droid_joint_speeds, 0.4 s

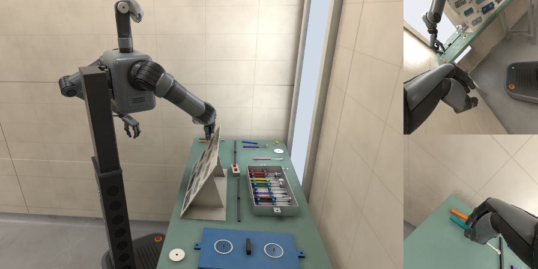R joints 50 17 -83 73 38 -33 26, 531 129 59, 0 1 -100, 55 84 1, 7, tips 17 35 123, 25 59 124, 6 58 124, -14 42 56. L joints -66 23 19 126 80 -58 -85, 113 378 65, 0 0 -100, -71 71 0, 19, tips 17 -29 123, 25 -65 124, 6 -64 124, -13 -40 67. Torso joints 865. Base. Camera -252 -1322 810, 42 81 -40, 89 -46 -1

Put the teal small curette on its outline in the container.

[0.22, 0.58, 0.11, 0.86, 0.28, -0.40, 0.05, 1.00, 0.000, 0.000, 0.000, 0.000, 0.000, 0.000, 0.000, 0.000, 0.000, 0.000, 0.000, 0.000, 0.00, 0.00, 0.00, 0.00, 0.00, 0.00, 0.00, 0.80, 0.000, 0.000, 0.000, 0.000, 0.000, 0.000, 0.000, 0.000, 0.000, 0.000, 0.000, 0.000, -0.001, 0.000, 0.000, 0.000]
